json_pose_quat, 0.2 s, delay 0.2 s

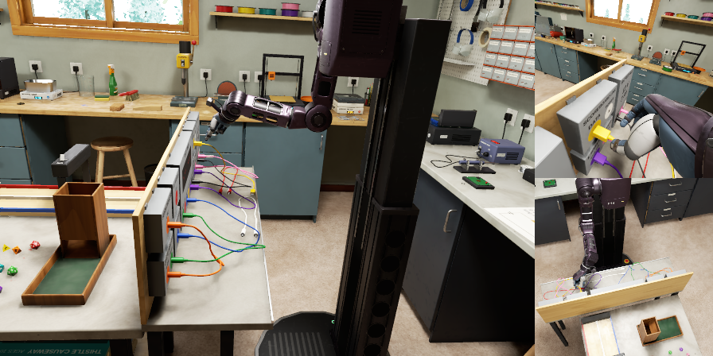R 449 -296 214, 51 -1 -86, 3 -100 3, 13, tips 12 22 104, 13 58 105, 5 37 62, -9 34 55, -18 33 49. Base. Camera 347 1062 611, -8 -92 -38, -100 7 6
{"arm": {"position": [0.449, -0.296, 0.214], "rotation": [0.009, 0.964, 0.020, 0.263], "gripper": 0.013, "thumb": [0.012, 0.022, 0.104], "index": [0.013, 0.058, 0.105], "middle": [0.005, 0.037, 0.062], "ring": [-0.009, 0.034, 0.055], "little": [-0.018, 0.033, 0.049]}, "base": [0.000, 0.000, 0.000]}

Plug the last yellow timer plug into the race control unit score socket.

{"arm": {"position": [0.389, -0.291, 0.224], "rotation": [-0.042, 0.946, 0.141, 0.288], "index": [0.012, 0.058, 0.105], "little": [-0.017, 0.033, 0.050]}}
